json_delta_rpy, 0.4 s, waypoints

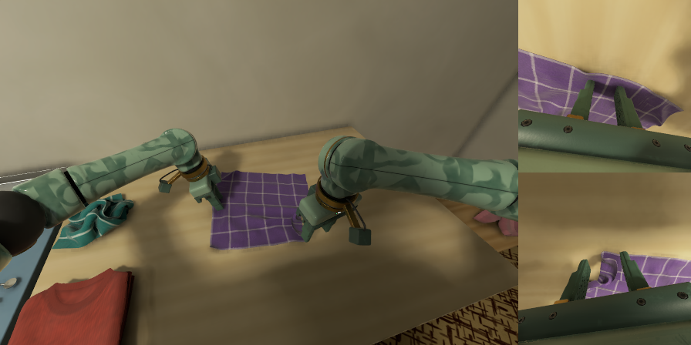R 470 -125 859, 8 6 -99, -46 89 1, 45. L 610 117 796, 6 -30 -95, 98 20 0, 31. Base. Head 0 42. Camera 192 0 1281, 74 0 -67, 0 -100 0

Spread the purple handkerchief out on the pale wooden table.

{"right": {"position": {"x": 5.9, "y": 5.4, "z": 6.3}, "rotation": {"roll": -1.1, "pitch": 0.8, "yaw": -8.1}}, "left": {"position": {"x": 0.1, "y": 0.0, "z": -2.6}, "rotation": {"roll": 0.0, "pitch": 0.1, "yaw": 0.1}}, "base": {"forward": 0.3, "left": -0.2, "turn_left": 0.0}}
